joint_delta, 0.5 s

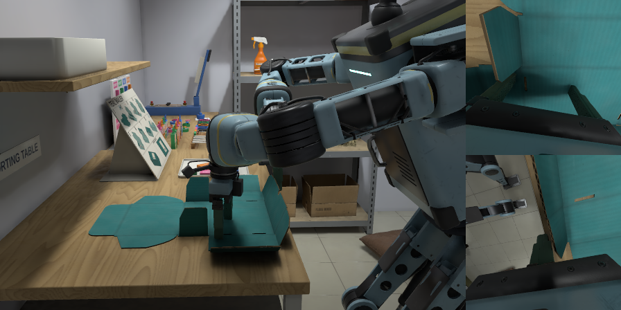R joints 109 47 -113 131 72 -72 -3, 327 -181 27, -6 2 -100, 100 1 -6, 0. L joints 101 21 -97 92 -104 78 -118, 487 65 15, 1 0 -100, -19 -98 0, 106. Torso joints 419. Base. Camera 476 1060 439, -1 -97 -25, -100 1 -1

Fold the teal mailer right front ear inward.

R528487527407550545407501 L495495493493494498498501 B500500500
